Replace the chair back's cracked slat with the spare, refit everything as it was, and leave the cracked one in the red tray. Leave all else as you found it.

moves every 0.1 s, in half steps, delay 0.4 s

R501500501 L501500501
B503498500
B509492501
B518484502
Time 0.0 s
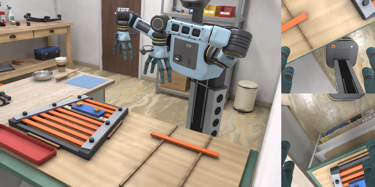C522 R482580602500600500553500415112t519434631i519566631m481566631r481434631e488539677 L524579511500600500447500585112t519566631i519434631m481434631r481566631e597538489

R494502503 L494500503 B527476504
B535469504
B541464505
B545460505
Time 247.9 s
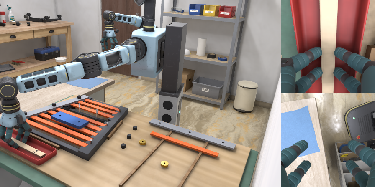C522 R453592692500600500579500439060t519462631i519538631m481537631r481462631e517552732 L390634458500600500550500586016t518516630i519484630m481484630r481516630e454568498

L503474500t500505500i500496500m500496500r500505500
L504452501500494500500
L512430508500462500500i500497500m500497500r500504500
L522420518500422500500t500502500i500497500m500497500
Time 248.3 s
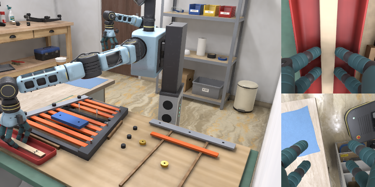C522 R453592692500600500579500439060t519462631i519538631m481537631r481462631e517552732 L390634458500600500550500586021t518519630i519481631m481481631r481518631e455568498

L542430537500388500500r500502500
L561446555500368500500
L576466568500358500500t500501500r500501500
Re500500500 L584480577500354500500t500501500e609514465
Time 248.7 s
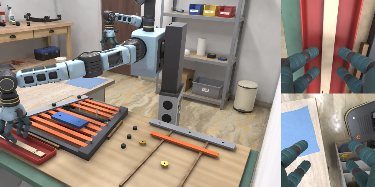C522 R452592692500600500579500439060t519462631i519538631m481537631r481462631e517552732 L391626458500600500541500591028t518522630i519478631m481478631r481522631e457566496

L587490582500352500500t500501500e604516474
L589494584503352500500t500501500e596520483
L587498582503352500500t500500501e592518490
L586498581503356500500e582512495
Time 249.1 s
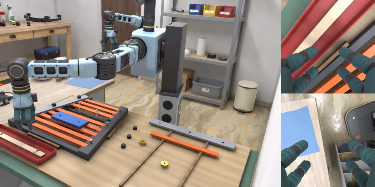C522 R453592692500600500579500439060t519462631i519538631m481537631r481462631e517552732 L400618467500600500469500595032t518524630i519476631m481476631r481524631e471565489

L573498568504378498500e566512499
L557498553503406497500
L535498533503442497500
hold
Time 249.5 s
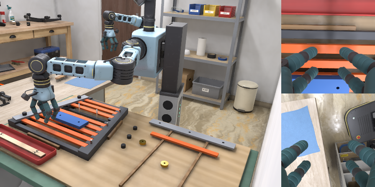C522 R453592692500600500579500439060t519462631i519538631m481537631r481462631e516552732 L414617480499600499409500541033t518525631i519476631m481476631r481524631e489567485

L507500507501488499500
hold
hold
hold
